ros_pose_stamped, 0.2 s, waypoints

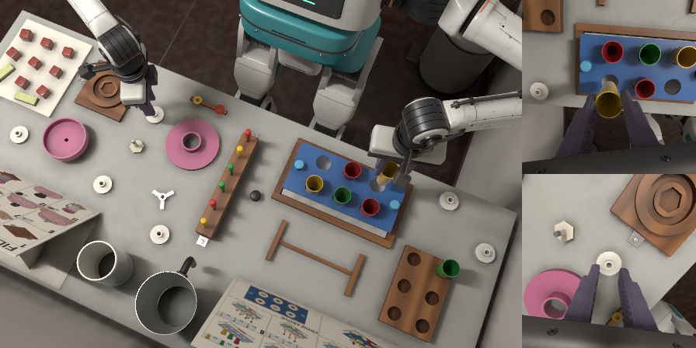R 360 -256 72, 0 0 -100, -89 -46 0, 28. L 324 305 164, 0 1 -100, 22 -98 -1, 34. Base. Camera 718 198 1185, -26 -12 -96, -40 92 -1
right_pose: {position: {x: 0.3604, y: -0.2558, z: 0.0716}, orientation: {x: -0.854, y: 0.520, z: 0.000, w: 0.001}}
right_gripper: {position: 0.0275}
left_pose: {position: {x: 0.3245, y: 0.3054, z: 0.1643}, orientation: {x: -0.994, y: -0.108, z: -0.003, w: 0.005}}
left_gripper: {position: 0.0341}
base: {forward: 0.0000, left: 0.0000, turn_left: 0.000}

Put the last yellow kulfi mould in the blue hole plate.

right_pose: {position: {x: 0.3605, y: -0.2558, z: 0.0714}, orientation: {x: -0.854, y: 0.520, z: 0.001, w: 0.001}}
left_pose: {position: {x: 0.3240, y: 0.3042, z: 0.1512}, orientation: {x: -0.994, y: -0.109, z: 0.000, w: 0.001}}
left_gripper: {position: 0.0245}
base: {forward: 0.0000, left: 0.0001, turn_left: 0.000}
